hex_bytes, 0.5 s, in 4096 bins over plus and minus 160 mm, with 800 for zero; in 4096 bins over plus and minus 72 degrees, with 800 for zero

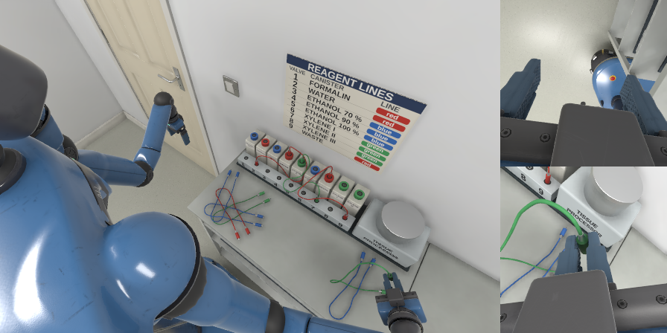R 348 790 145, 25 57 78, 89 -46 5, 12. L -397 904 816, 0 100 0, 78 0 -62, 94. Base. Camera 1065, -5 82 57, 100 6 0

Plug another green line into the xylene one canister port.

CC1A954817DE9CB9CDFFF800800800800800800000800800800
